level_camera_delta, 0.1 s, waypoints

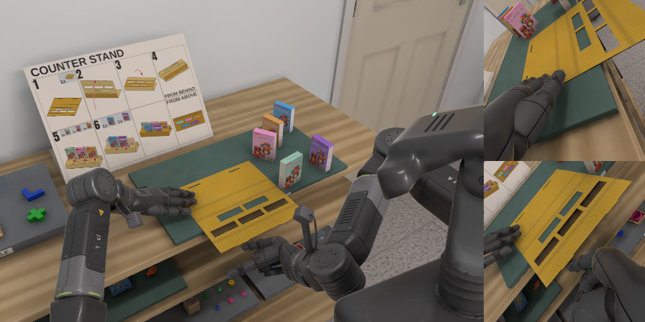R -2 660 549, -91 41 8, 26 39 89, 72, tips 15 -12 123, 16 106 124, 6 43 75, -10 40 66, -21 39 60. L -184 708 674, 5 100 6, -69 8 -72, 32, tips 55 -104 75, 26 -144 97, 4 -157 98, -18 -145 96, -39 -121 88. Base. Camera 697, 0 60 80, 100 0 0

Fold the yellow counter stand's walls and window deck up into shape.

R492500512501499501499t500500500i500500500m500500500r499499500l500500500 L498509499499500501486i501502502m500504506r500501502l500499498 B500500500
